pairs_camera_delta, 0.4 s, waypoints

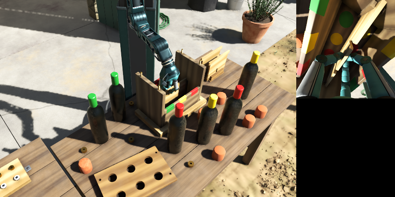R 107 -46 1311, 2 69 72, -66 -53 53, 2, tips 0 -15 152, 6 3 149, -5 3 151. Base. Camera 1037, 0 -70 -72

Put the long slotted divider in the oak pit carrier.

position x=+0 y=+10 z=+11 rotation rx=-0.2 ry=+0.1 rz=-0.1 grip=+19 thumb thumb_x=+0 thumb_y=+25 thumb_z=-16 index index_x=-24 index_y=-14 index_z=-20 middle middle_x=+27 middle_y=-16 middle_z=-24 | base forward=+0 left=+0 turn_left=+0.0
